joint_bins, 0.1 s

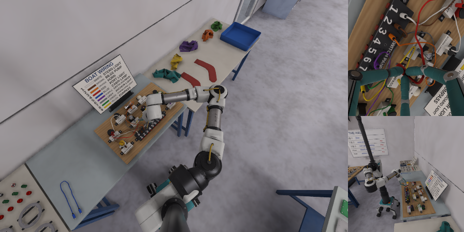R joints 86 56 -88 121 -117 72 -126, 530 -137 181, 48 12 -87, 84 23 49, 6, tips 0 -12 200, 7 2 199, -8 2 198. Torso joints 445. Base. Camera 33 -46 1099, 38 -27 -89, -59 -81 0

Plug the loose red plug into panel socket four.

123 133 121 128 116 110 123 0 128 128 128 128 128 128 128 128 128 128 128 128 128
